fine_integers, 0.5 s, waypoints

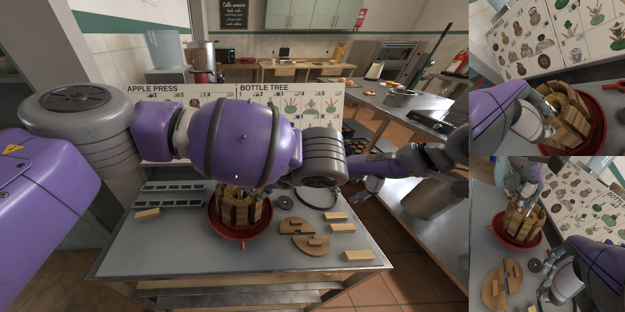R 325 -344 198, 0 0 -100, 82 58 0, 22, tips 15 28 124, 24 65 125, 6 65 125, -10 40 66. L 381 -129 186, 0 2 -100, -89 -45 -1, 5, tips 15 -37 124, 24 -57 125, 7 -56 126, -10 -43 56. Base. Head -12 38. Camera 137 -18 518, 77 -16 -61, -21 -98 0
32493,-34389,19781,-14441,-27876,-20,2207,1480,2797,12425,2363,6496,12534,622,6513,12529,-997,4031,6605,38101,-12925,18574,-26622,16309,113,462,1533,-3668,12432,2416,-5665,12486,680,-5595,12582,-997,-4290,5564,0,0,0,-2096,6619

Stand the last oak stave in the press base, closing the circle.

32480,-34395,19779,-14439,-27876,-21,2189,1454,2769,12430,2365,6491,12535,619,6441,12523,-999,4027,6541,37935,-12749,17913,-25798,16915,414,0,1706,-5721,11636,2169,-4794,12216,536,-4576,12134,-995,-4294,5557,-13,-10,0,-2082,6634
